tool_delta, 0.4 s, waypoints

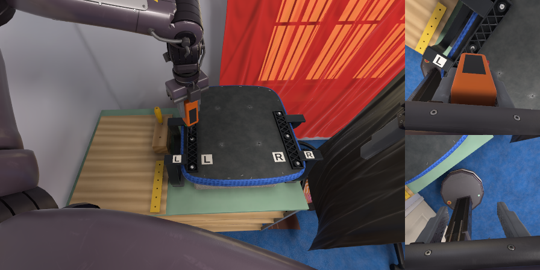R 287 238 121, 0 100 1, 89 1 -45, 69. L -41 432 397, 0 100 0, 85 0 53, 42. Base. Head 17 55. Camera 846, 0 82 57, 100 0 0

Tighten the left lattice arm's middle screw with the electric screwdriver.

R501500500500500500500 L500500508500499500490 B500500500
